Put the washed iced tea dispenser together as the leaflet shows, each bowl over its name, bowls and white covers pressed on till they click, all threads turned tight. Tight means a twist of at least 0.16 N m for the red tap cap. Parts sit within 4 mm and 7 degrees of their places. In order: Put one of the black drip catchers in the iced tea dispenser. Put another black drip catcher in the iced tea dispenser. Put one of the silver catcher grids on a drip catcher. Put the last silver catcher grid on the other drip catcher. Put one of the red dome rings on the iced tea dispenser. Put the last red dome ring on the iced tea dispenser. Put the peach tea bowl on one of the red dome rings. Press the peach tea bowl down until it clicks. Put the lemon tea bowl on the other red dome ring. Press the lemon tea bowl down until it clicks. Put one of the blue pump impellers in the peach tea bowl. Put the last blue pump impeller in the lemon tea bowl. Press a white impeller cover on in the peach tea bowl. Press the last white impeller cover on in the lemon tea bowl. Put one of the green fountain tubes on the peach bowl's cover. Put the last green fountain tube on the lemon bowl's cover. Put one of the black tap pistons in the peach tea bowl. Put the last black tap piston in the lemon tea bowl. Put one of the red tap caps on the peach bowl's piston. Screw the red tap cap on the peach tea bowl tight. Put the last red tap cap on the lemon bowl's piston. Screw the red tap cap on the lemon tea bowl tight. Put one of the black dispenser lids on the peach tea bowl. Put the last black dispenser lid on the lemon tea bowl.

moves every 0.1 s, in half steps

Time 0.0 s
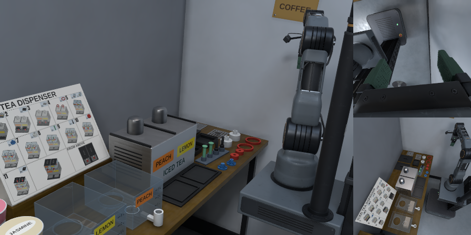C519 R643570638500600500554500584094e619534559

hold
R496492501
R487480503500500500460
R464484507500500500460
R439504512500500500460
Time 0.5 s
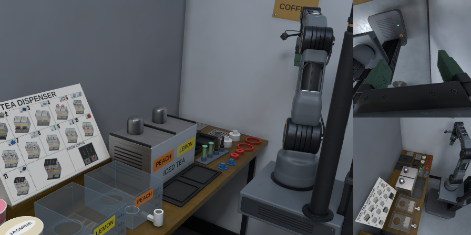C519 R637568639500600500554500584094e618534559

R415528517
R399546520
R393558519500500500460
R393566519500500500460
R395568521501500502461
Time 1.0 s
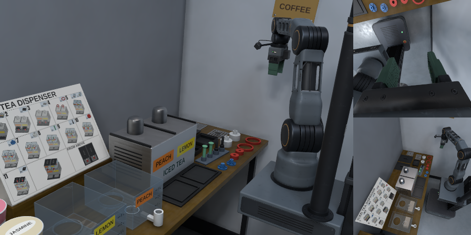C519 R614580644501600500554500584058e614534560

R393568522
R393568522
R393568519
R395568521
R395568521
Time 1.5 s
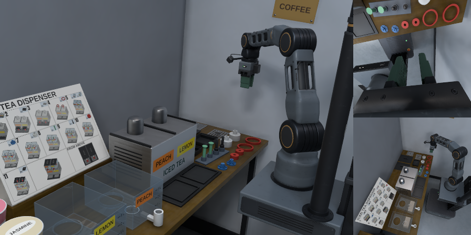C519 R583599650501600500554499584028e607537568

R393568522
R393570519
R395570521
R395570521
R397574521
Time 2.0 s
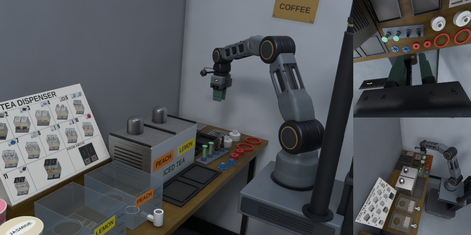C519 R555617655501600500554500584028e594546581

R405582520
R416594518
R429604515
R447614511
R462620508
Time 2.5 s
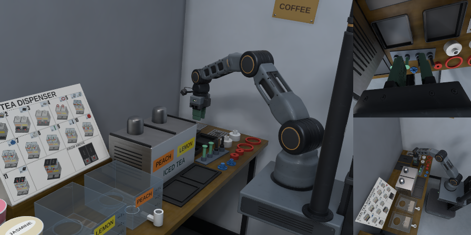C519 R537640659501600500554500584028e580561592

R478620505
R490614503
R498594501
R501568502
R501538502
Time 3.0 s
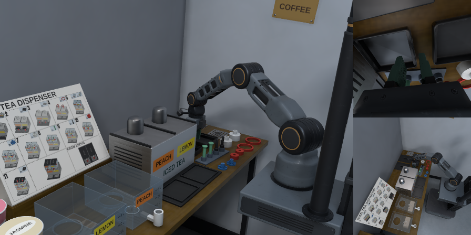C519 R534667660500600500554500584028e575574599

hold
R500502500
hold
hold
R500514500
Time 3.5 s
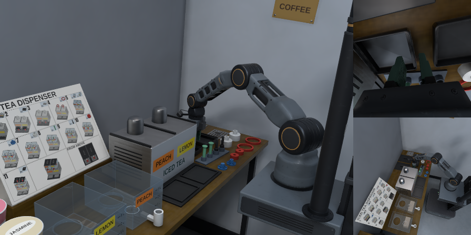C519 R534668660500600500554500584028e574575599

R501536502497498500500
R501548502
R500542500
R500526500
hold
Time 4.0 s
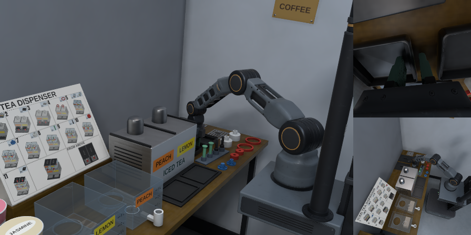C519 R534678660500600499554501584028e573581602

R500502500
R500500500500500500472
R500500500
hold
hold
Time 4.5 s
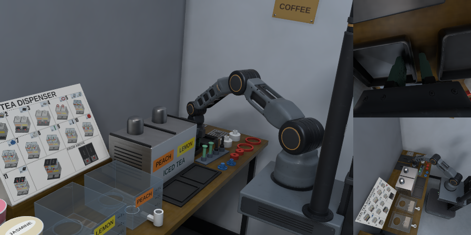C519 R534678660500600499554501584028e573581602

hold
hold
hold
hold
hold
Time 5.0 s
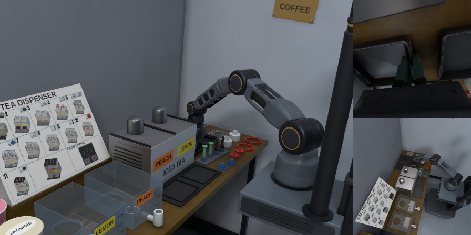C519 R534678660500600499554501584008e573581602

hold
hold
hold
R500482500
R500460500
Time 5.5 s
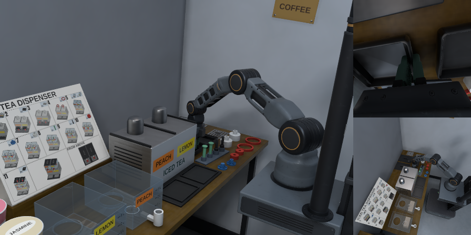C519 R534675660500600499554501584008e573581601

R500426500
R500404500
R498386501
R500380500500500500500
R500378500
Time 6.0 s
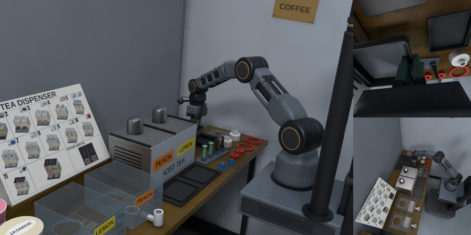C519 R534648660500600500554500584008e577568596

R500378500
R499380493
R502384480
R505396456
R509416435
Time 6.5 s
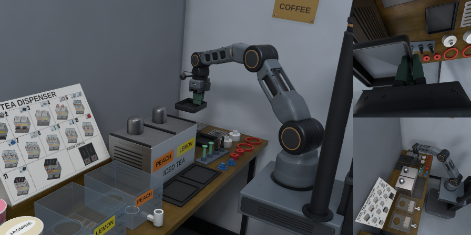C519 R535621655500600500554500584008e582555587

R511446410
R514472392
R514498383
R515514381
R514532383
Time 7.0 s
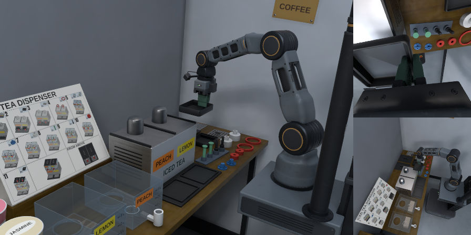C519 R538615628500600500554500584008e591540567

R516544388
R513566400
R510584416
R507602440
R506612461
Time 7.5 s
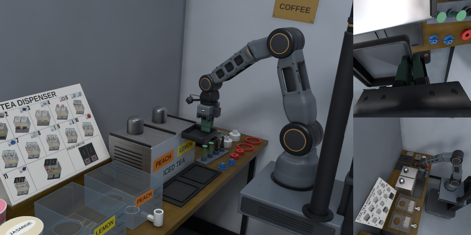C519 R542637603500600500554500584008e594536558

R503618479
R501618492
R500610497
R502600499
R503574500
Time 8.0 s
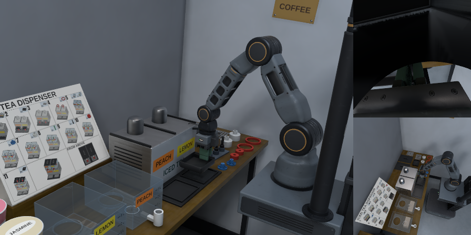C519 R542666601501600499554500584008e580546569

R501550502
R500524500
hold
hold
hold
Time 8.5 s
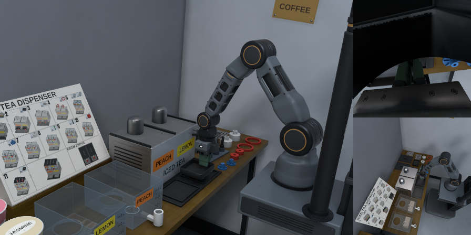C519 R542670601500600500554500584008e576549573

hold
R510506515
R517512527500500503500
R515518524
R509520514501500502500
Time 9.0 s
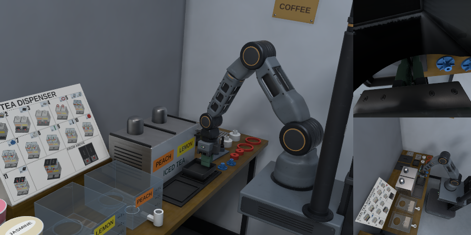C519 R545673605499600499554501584008e577550576

R504520505
R501516502
hold
hold
hold
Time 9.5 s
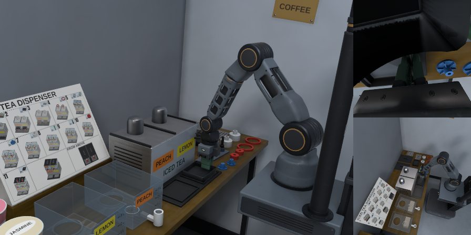C519 R545676606499600500553501584008e575552577

R498500501500500500510
R498500501500500500508
hold
hold
R502498499
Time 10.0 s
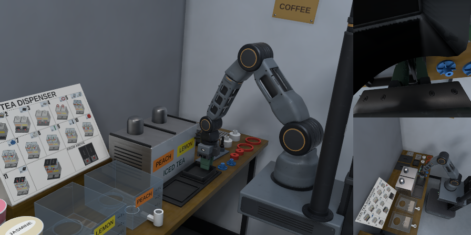C519 R545676606499600500553501584016e575552577

R502484499
R500466497500500500512
R500452487500496500500
R498444470500490500500
R497446440500480500500
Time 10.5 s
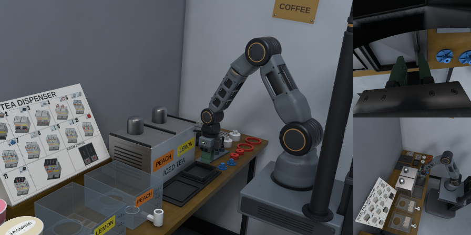C519 R545665601499600500549501587028e580546572

R496452414500472500500
R497466409499472498500
R499480418499476498500
R497500440499484498500
R498512463500492500500
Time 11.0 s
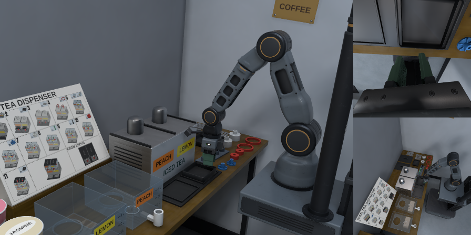C519 R544660581499600500531500595028e585539558

R499512483498496501500
hold
R500500500
hold
hold
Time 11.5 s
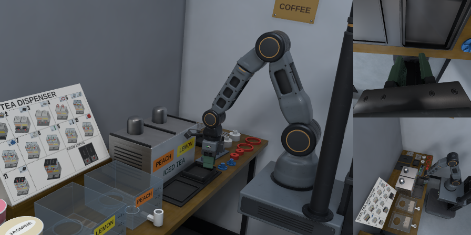C519 R544661580499600500529501596028e584540558

B500500494
B500500483
B500500470
R501500502 B500500458
B500500448
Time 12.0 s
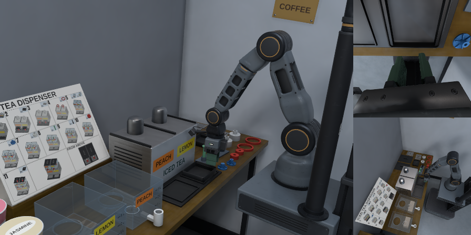C519 R549661588499600500538501592028e586540561

R501500502 B500500438
B500500431
B500500426
B500500422
B500500420
